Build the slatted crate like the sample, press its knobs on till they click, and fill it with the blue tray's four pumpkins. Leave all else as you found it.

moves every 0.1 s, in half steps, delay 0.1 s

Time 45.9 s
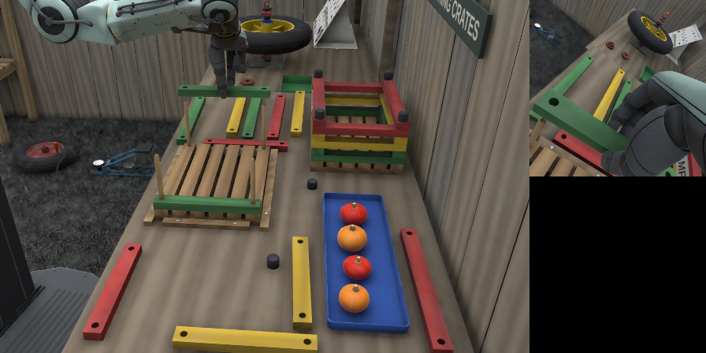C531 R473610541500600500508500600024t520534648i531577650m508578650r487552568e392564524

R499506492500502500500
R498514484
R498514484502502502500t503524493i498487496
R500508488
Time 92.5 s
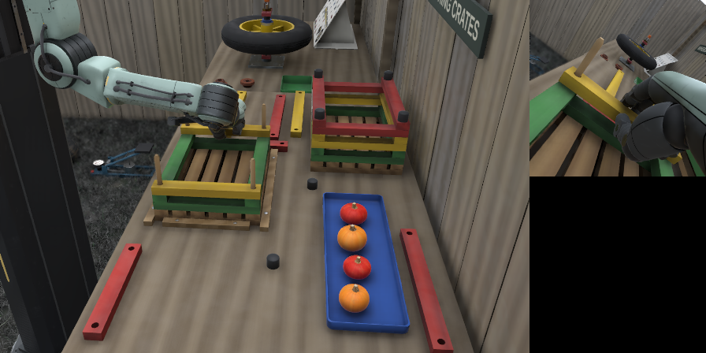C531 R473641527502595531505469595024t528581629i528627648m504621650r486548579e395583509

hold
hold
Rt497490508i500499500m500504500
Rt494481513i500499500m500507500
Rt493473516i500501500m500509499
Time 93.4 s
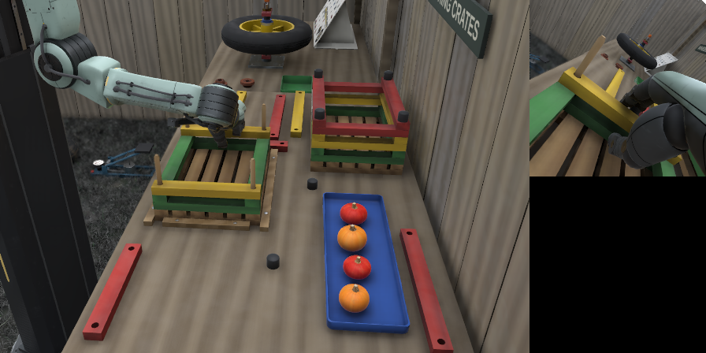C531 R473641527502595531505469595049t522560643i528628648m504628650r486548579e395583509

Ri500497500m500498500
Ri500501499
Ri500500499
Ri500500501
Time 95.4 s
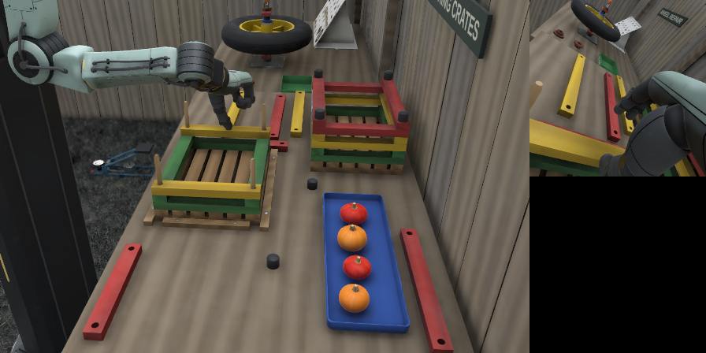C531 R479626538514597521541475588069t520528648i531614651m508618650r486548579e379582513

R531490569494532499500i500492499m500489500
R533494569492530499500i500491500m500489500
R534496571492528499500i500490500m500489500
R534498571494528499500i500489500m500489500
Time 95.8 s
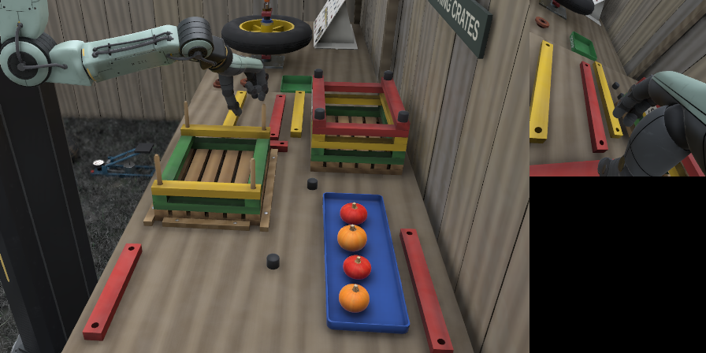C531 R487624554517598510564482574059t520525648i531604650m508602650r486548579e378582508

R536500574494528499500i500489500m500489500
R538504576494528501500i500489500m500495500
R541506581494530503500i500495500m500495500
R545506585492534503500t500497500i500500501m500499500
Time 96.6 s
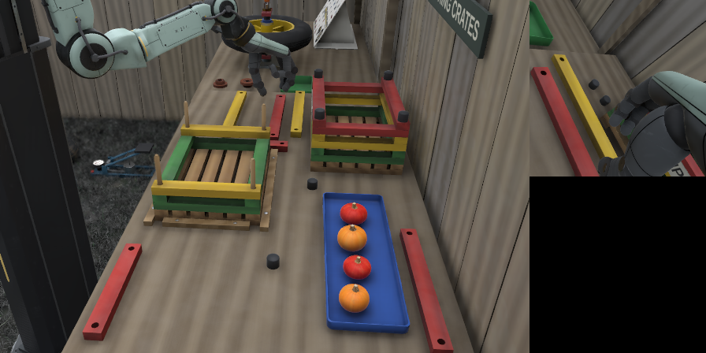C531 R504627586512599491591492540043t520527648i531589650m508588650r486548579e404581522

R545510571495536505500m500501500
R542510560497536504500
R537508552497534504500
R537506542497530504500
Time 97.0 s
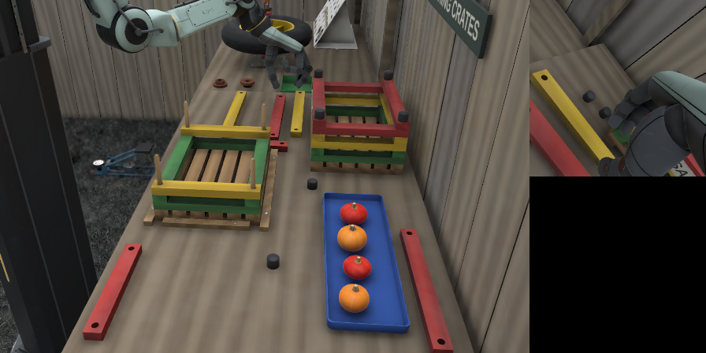C531 R515630603504599484599498510044t520525648i531588650m508588650r486548580e424570546

R534506531497526504500
R528506518500520502500
R521502507500514500500
R510500499
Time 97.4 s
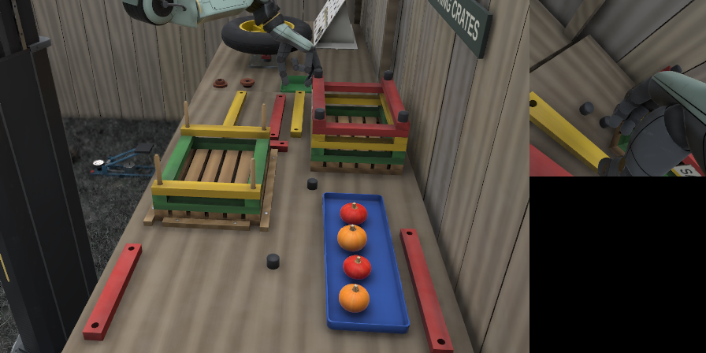C531 R522631609498598483600500491044t520525648i531588650m508588650r486548580e433561556

hold
R500500500
hold
hold
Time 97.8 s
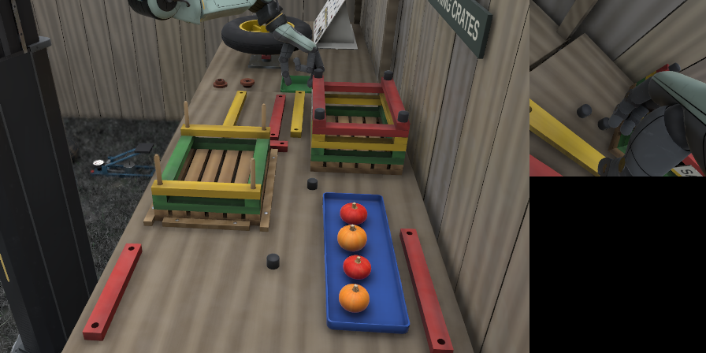C531 R523631609498598483599500490044t520525648i531588650m508588650r486548580e434560557

R500502500
R498510500e500512500
R498526500e500530500
R500540500e500542500
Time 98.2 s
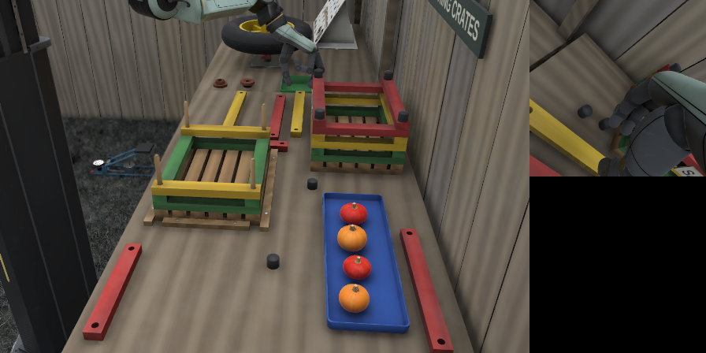C531 R523633609498598483600500490044t520525648i531588650m508588650r486548580e434563557

R502544500e500544500
R502538500e500540498
R500524498e500528498
hold
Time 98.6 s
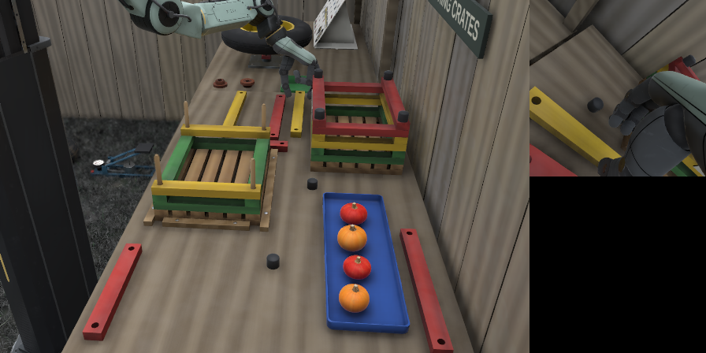C531 R523641609498598483600500490044t520525648i531588650m508588650r486548580e434570557

hold
hold
hold
R500510502i500499500
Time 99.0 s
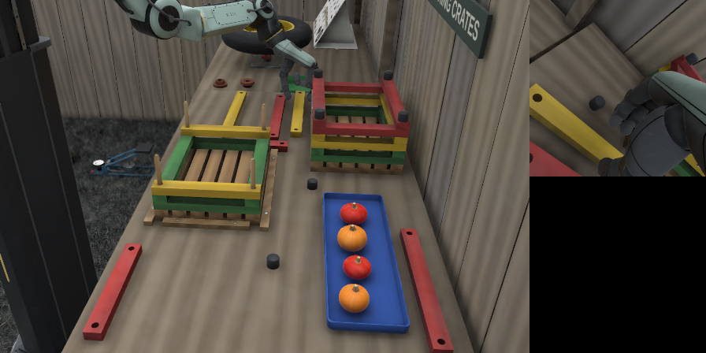C531 R523642609498598483600500490044t520525648i531588650m508588650r486548580e434572556

R500520502i500499500
R500532502t500507499i500496499m500497499r500500499
R500538502t500501500i500499500m500499500r500501500
R500532502t500501500
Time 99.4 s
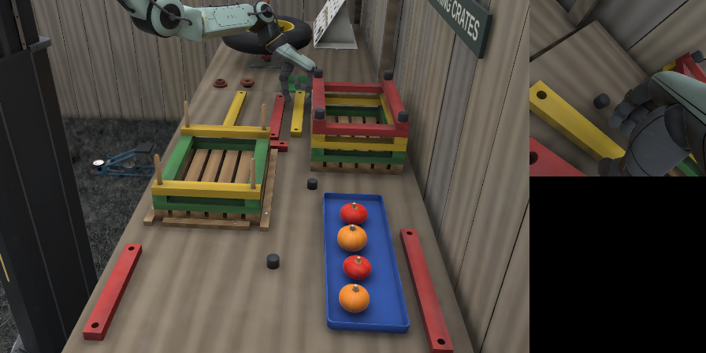C531 R523646609498598482600500490042t520526648i531586650m508588649r486548580e435570558

R502518502t501509498i500495499m500496499r500500498
R502508502t500499500i500499500m500499500r500499500
Rt500501500i500499500
Rt500506500i500497500m500497500r500500499
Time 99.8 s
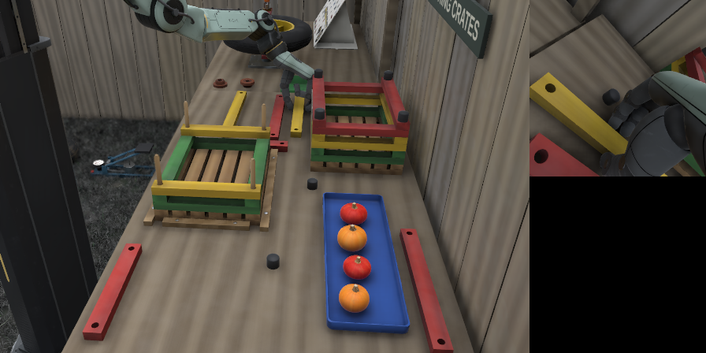C531 R523651610498598483600500490034t520531647i531583649m508585649r486548579e436568559

R498502498t501515497i499493499m500493498r500500496
Rt500497501i500502501m500500501r500500501
Rt499491501i500504501r500500502
Rt500500501i500500501m500500501
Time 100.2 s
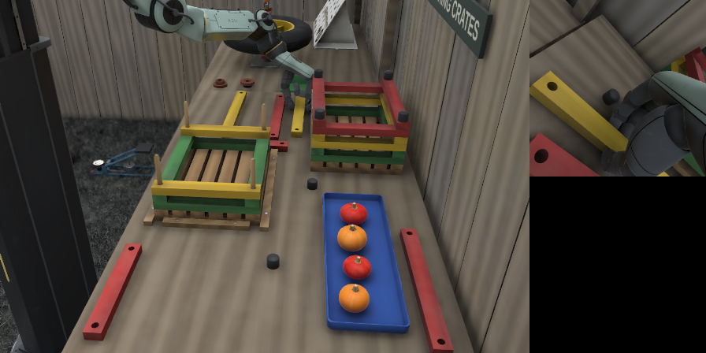C531 R523651610499598483600500490030t520533648i530581650m508583649r486548578e436569559

Rt501519495i499492498m500491497r500501498
Rt503534489i499485496m499484494r500500496
Rt504534487i498482495m499484494
R498498500i498482495m499484494r500500497
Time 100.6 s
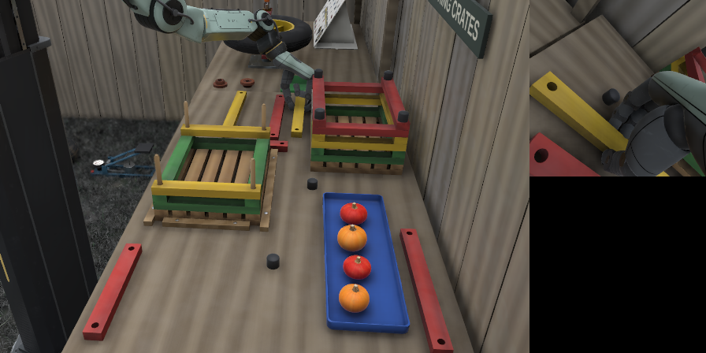C531 R523651610499598483600500490024t520537647i530580649m508580649r486548576e436569559

R490476499r500500497
R482452497500498500500i498482494r500500497
R479432493500496500500r500501497
R477426489500496500500r500501497
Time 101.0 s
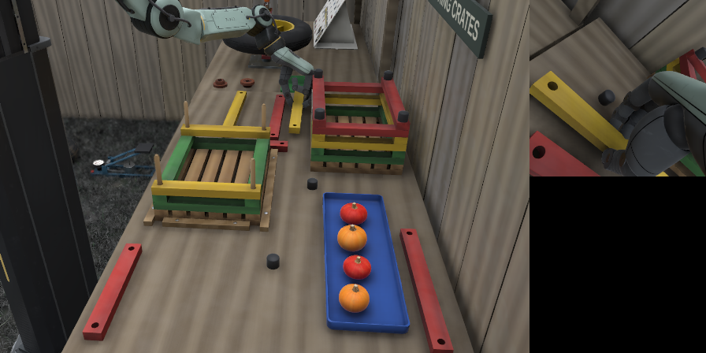C531 R520644609499599483600500491024t520537647i530580650m508580649r486548573e431574555

R478418485500494500500
R481412479500492502500r500501497
R486410470498492502500
R493410461498490502500
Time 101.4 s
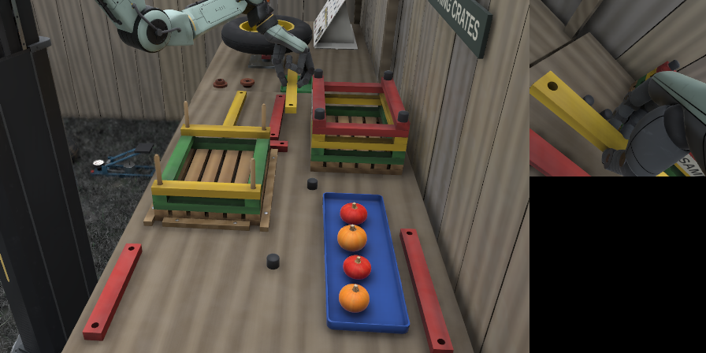C531 R516628606500599484600500495024t520537648i530580650m508580649r486550570e427578550

R505418452500486502500t503532487r500502498
R522432445500482500500
R537450441498480500500
R549468438498478502500
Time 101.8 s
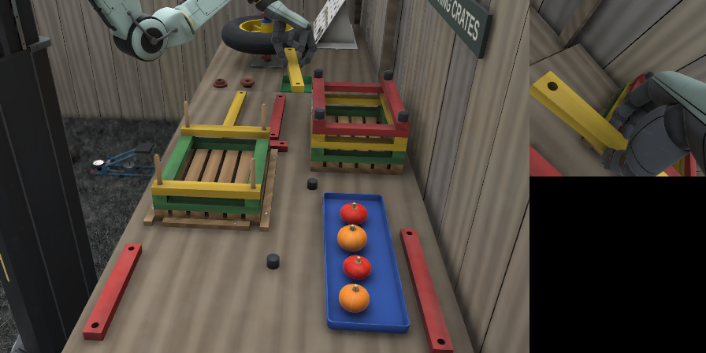C531 R518610594502599483600499508024t520537647i530580650m508580649r486552567e427581543

R557484441500476502500
R558494446500478500500
R551502455500482498500
R537506469500486498500
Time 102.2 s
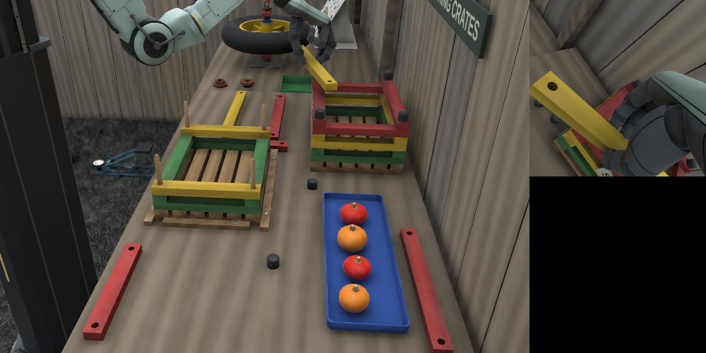C531 R530607582504599483597501525024t520537647i530580650m508580649r486552567e432581536

R523504481
R511500493500498500500
hold
hold
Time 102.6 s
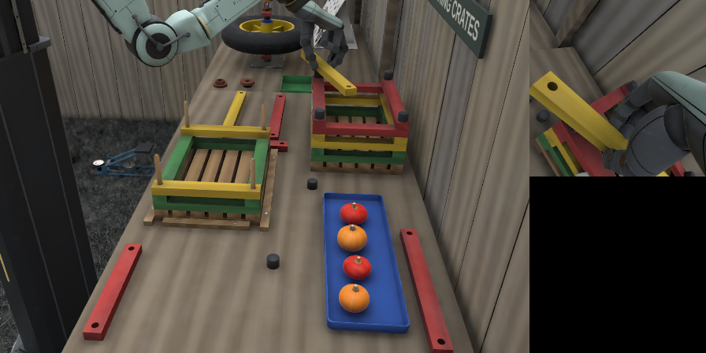C531 R535608578505599484596500530024t520537647i530580650m508580649r486552567e434580535

R498500500
hold
hold
R498500500
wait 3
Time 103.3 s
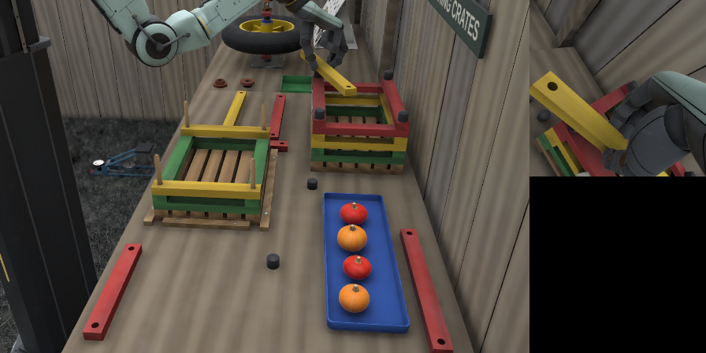C531 R534608578505599484596500530024t520537647i530580650m508580649r486552567e434580535

B500500499
B500500495
B500500488
B500500480
B500500474
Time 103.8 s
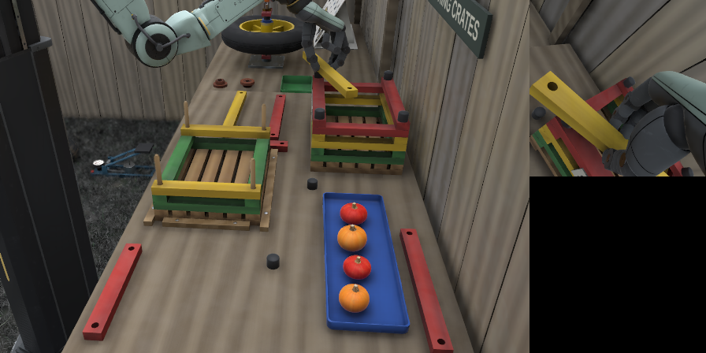C531 R536608574504599484596500527024t520537647i530580650m508580649r486552567e434580534

R501500496 B500500468
B500500463
B500500458
B500500453
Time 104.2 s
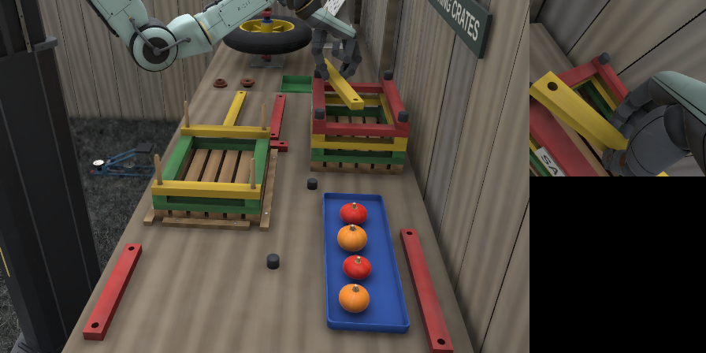C531 R541608554502599483599500515024t520537647i530580650m508580649r486552567e435580526

R500498498 B500500447
B500500443
B500500440
B500500438
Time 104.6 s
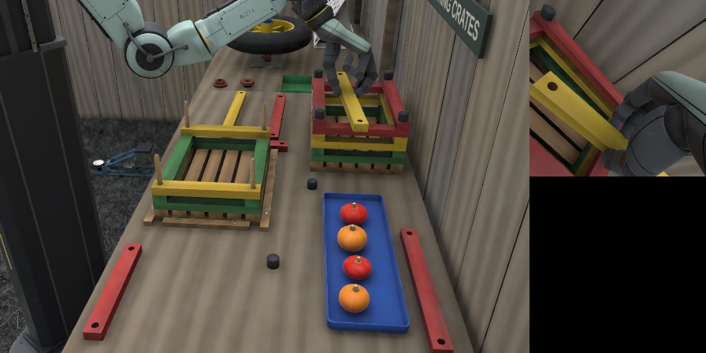C531 R545608524499599483600500498024t520537647i530580650m508580649r486552567e436580515

B500500435
B500500433
B500500433
B500500432
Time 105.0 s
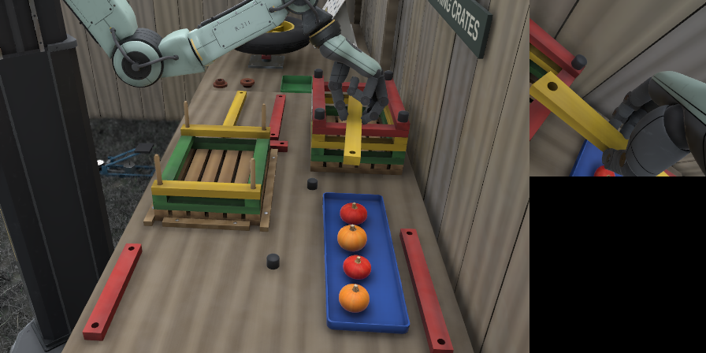C531 R542608488496599484598500478024t520537647i530580650m508580649r486552567e433580502

R498498500498500500500 B500500433
B500500433
B500500435
R500500500 B500500437
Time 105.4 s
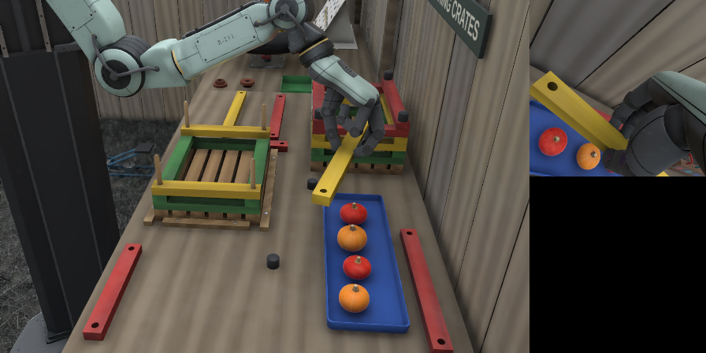C531 R532608454493598484591500458024t520537647i530580650m508580649r486552567e428581489

B500500441
B500500444
B500500448
B500500453
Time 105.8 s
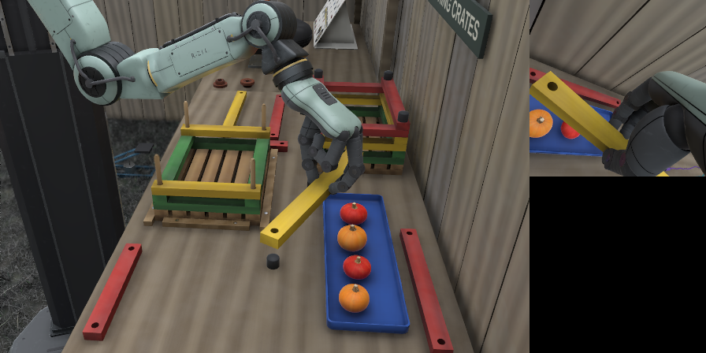C531 R518608427490598486582500443024t520537647i530580650m508580649r486552567e422581480

B500500458
B500500463
B500500469
R502500502 B500500475
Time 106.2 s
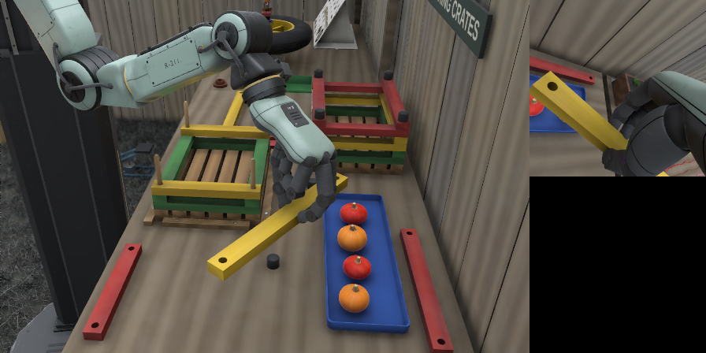C531 R507608410488598487575500434024t520537647i530580650m508580649r486552567e417581474

B500500482
B500500488
R502498502
B496500501
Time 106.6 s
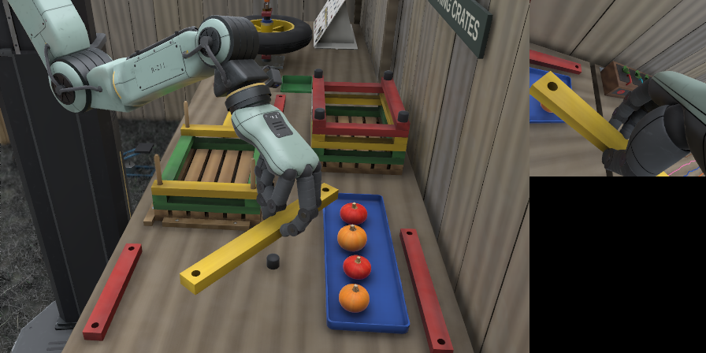C531 R502608405488598487572500431024t520537647i530580650m508580649r486552567e416580472

B489500506
B479500510
B470500514
B462499518
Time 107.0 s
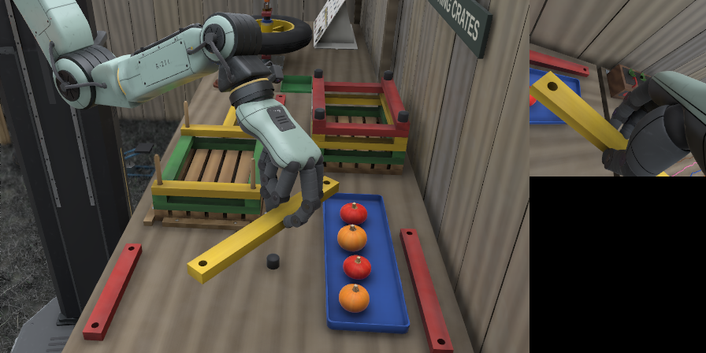C531 R505608416488598487574500433024t520537647i530580650m508580649r486552567e416580482

B456499521
R499498504 B449499522
B445499524
B442499526
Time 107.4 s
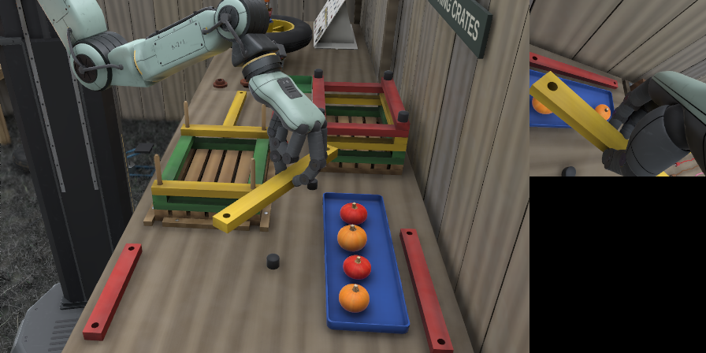C531 R509608448489598486579500438024t520537647i530580650m508580649r486552567e416580507

B440498527
B440498527
B442499525
B445499523
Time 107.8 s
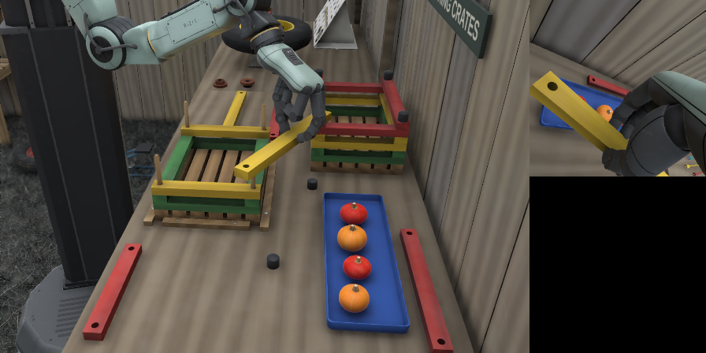C531 R511608482490598485583500444024t520537647i530580650m508580649r486552567e415580530

B449499524
B455499521
B462499517
R501500496 B470499513
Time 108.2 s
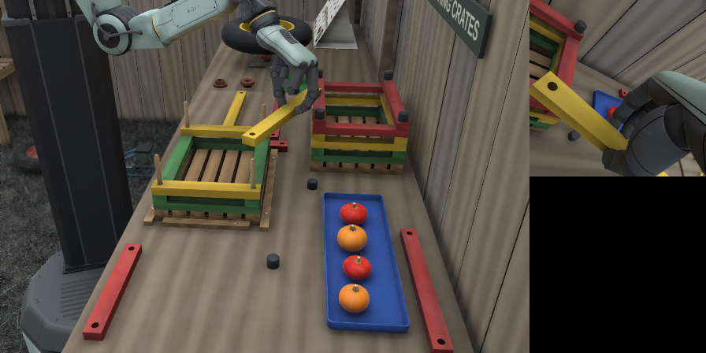C531 R511608516491598484587500451024t520537647i530580650m508580649r486552567e411581560

B478499509
B488500504
hold
hold
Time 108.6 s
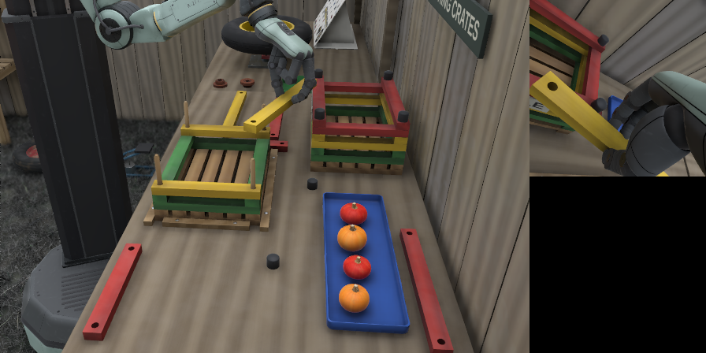C531 R510607524492598484588500452024t520537647i530580650m508580649r486552567e409580566

hold
hold
hold
hold
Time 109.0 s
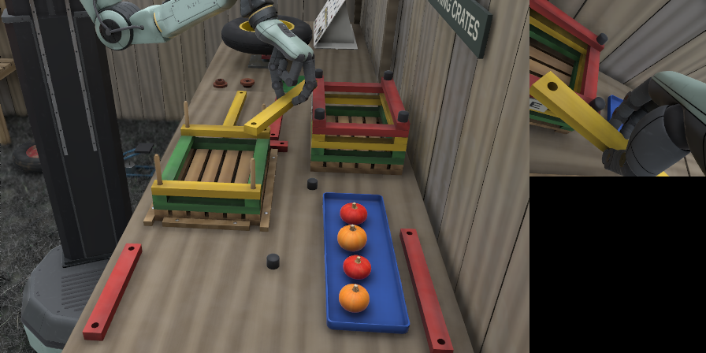C531 R511608524491598485588500452024t520537647i530580650m508580649r486552567e409580566

hold
hold
hold
hold
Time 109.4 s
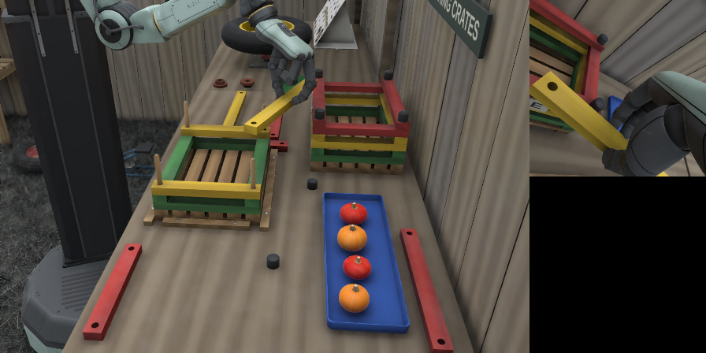C531 R511608524491598485588500452024t520537647i530580650m508580649r486552567e410580566

R490498482500492500500
R481498461500484500500
R473500446500478500500
R469500435500474500500
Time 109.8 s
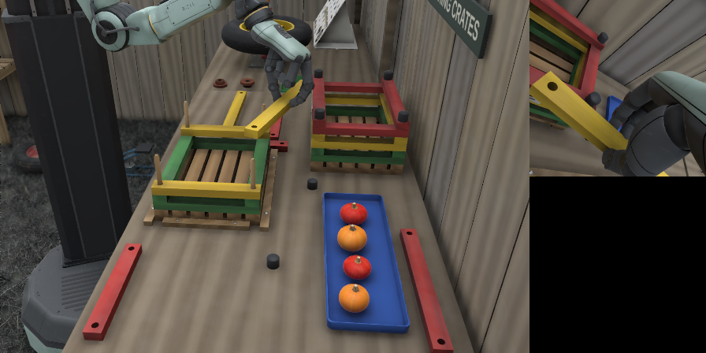C531 R507608517493598484592500462024t520537647i530580650m508580649r486552567e407581563

R465500430500472498500
R465500430500472498500
R468500437500474500500
R472500442500476500500
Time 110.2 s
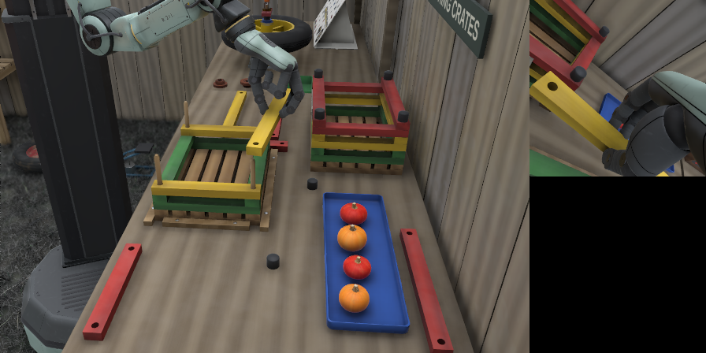C531 R501608503497598483598500480024t520537647i530580650m508580649r486552567e403582557

R478500456500482500500
R486498472500490500500
R494498487500496500500
hold
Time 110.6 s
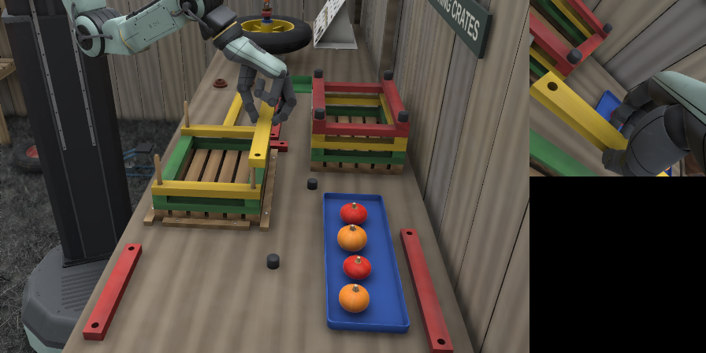C531 R497608495499599483600500492024t520537647i530580650m508580649r486552567e402580550

hold
hold
hold
R499500510
R495500522498498500500
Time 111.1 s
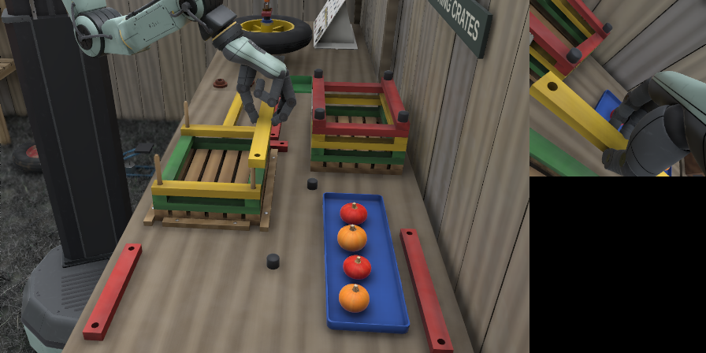C531 R497608495499599483600500491024t520537647i530580650m508580649r486552567e402580550

R493506535
R490512545
R489516547
R492514541
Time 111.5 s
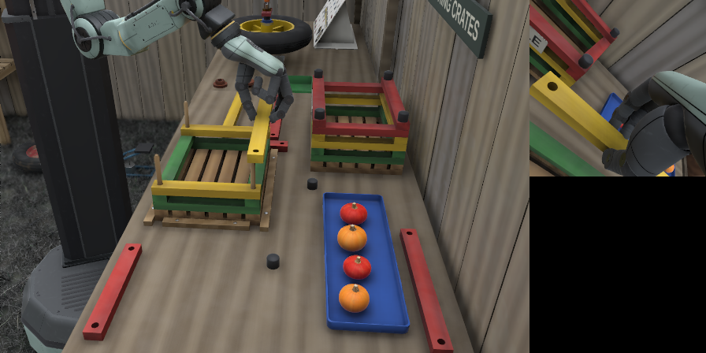C531 R495610503499598482600499492024t520537647i530580650m508580649r486552567e398584557

R494512529
R495512520
R499510510
R499510504
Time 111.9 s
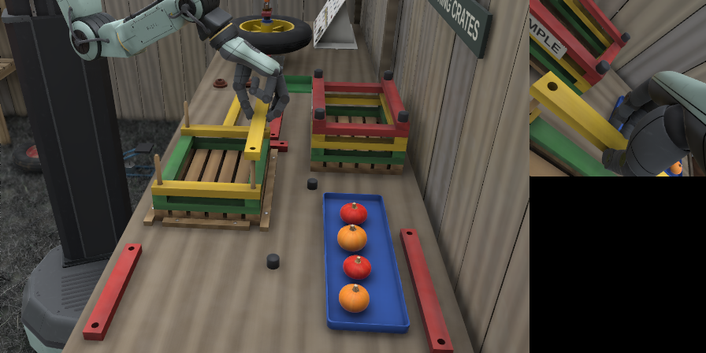C531 R494612509499598482600499492024t520537647i530580650m508580649r486552567e395585559

R500512500
R500518500
R500526500
R500534500498500500500
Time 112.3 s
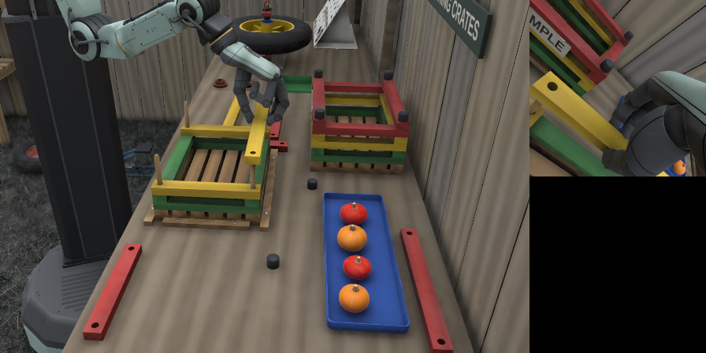C531 R494616509499598482600500492024t519537647i530580650m508580649r486552567e394586560

R500548500
R500558500
R498550500
R498532500
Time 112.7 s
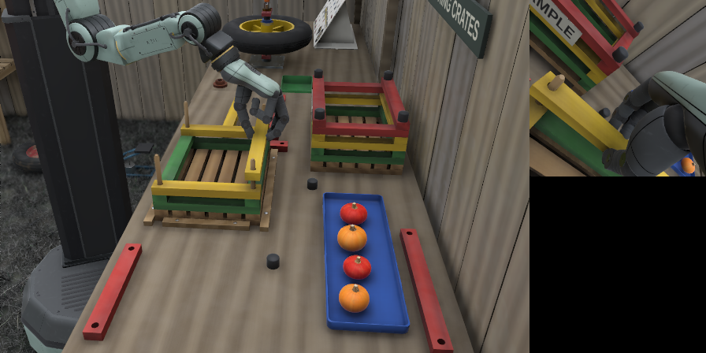C531 R494627509499598481600500492024t520537647i530580650m508580649r486552567e392587562

R500514500
hold
hold
hold
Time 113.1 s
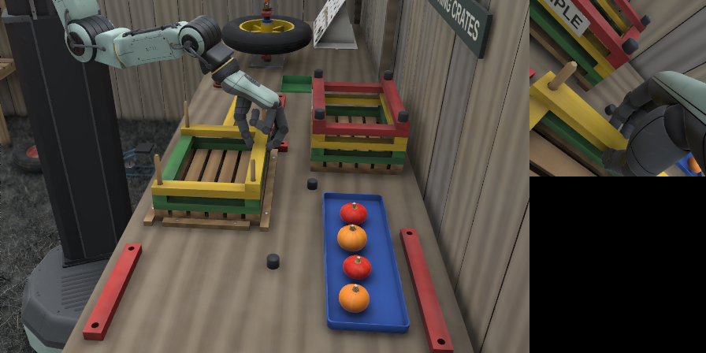C531 R494630509499598481600499492024t520537647i530580649m508580649r486552567e392587562

hold
hold
R502498500
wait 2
R500500500t503524492i499486496m500488496
Rt501508498i500495499m500496499
Rt500499500i500501500m499500500
R499498504m500501500
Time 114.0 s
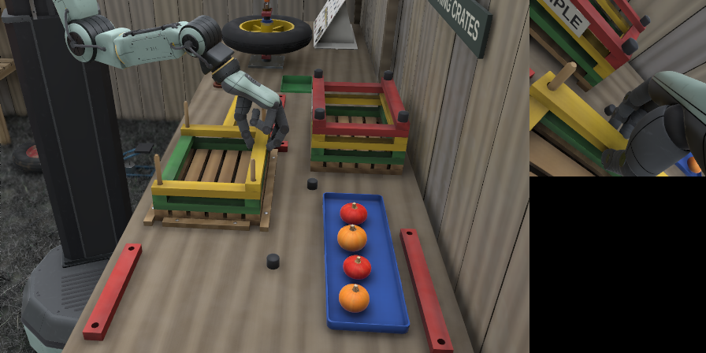C531 R494630509499598481600499492025t520536648i531580650m508580649r486552567e392587562

R503492521i499501500
R506486541502498500500t500500499i500501500m500501500
R507482564t500498500i500503500m500503500
R505482579504500501500t500492500i500507500m500507500r500498504
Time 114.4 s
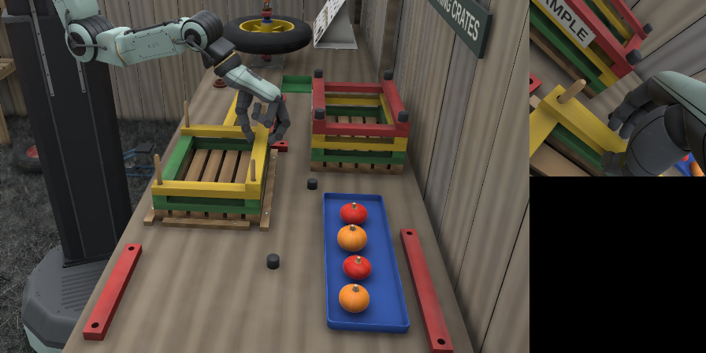C531 R495627518499598482600499493029t519534647i530582650m508582649r486552567e391588565

R499484591506500499500t500488501i500510500m500510500r500497507
R495484596506500499500t500487501i500511500m500511500r500497509
R489488604506500501500i501507500r500498507
R485494605506500501500t500495500i501502500m500503500r500500505
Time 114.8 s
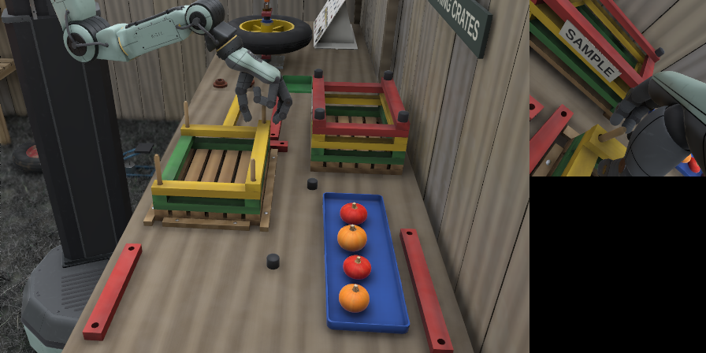C531 R495624536500599485600499493053t519522649i530593650m508593649r486549575e388590570

R479506604508500501500r500500503
R474518601510500501500r500500502
R470526599508502499500
R468530597508502499500
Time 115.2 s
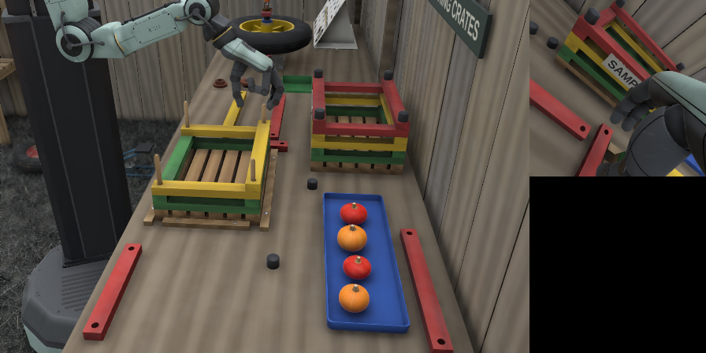C531 R489627562500600491600499492057t519519648i531594650m508595649r486548579e377593578

R464534596508502501500
R463536594508502501500
R463538590508502499500
R464536584508502499500
